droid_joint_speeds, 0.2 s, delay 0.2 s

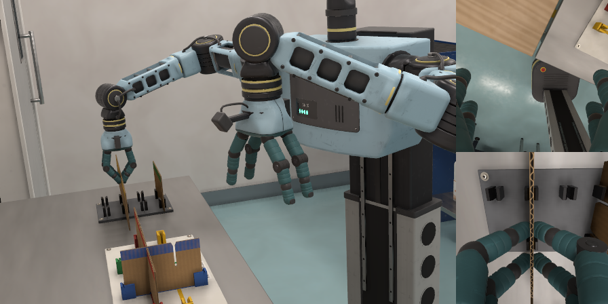R joints 73 106 -88 99 -88 75 18, 317 -570 98, 1 0 -100, -91 41 0, 0, tips 19 -6 130, 19 6 130, -19 6 131, -19 -7 130. L joints 88 47 -63 97 -88 115 -39, 474 221 295, 0 0 -100, 0 -100 0, 112, tips 19 66 131, 19 -66 131, -19 -66 131, -19 66 131. Torso joints 742. Base. Camera 1075 920 607, -58 -77 -27, -78 62 -7

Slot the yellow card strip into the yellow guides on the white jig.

[0.45, 0.02, 0.41, 0.04, 0.03, 0.85, -0.02, 1.00, 0.000, 0.000, 0.000, 0.000, 0.000, 0.000, 0.000, 0.000, 0.000, 0.000, 0.000, 0.000, 0.00, 0.00, 0.00, 0.00, 0.00, 0.00, 0.00, 0.00, 0.000, 0.000, 0.000, 0.000, 0.000, 0.000, 0.000, 0.000, 0.000, 0.000, 0.000, 0.000, 0.002, 0.000, 0.000, 0.00]
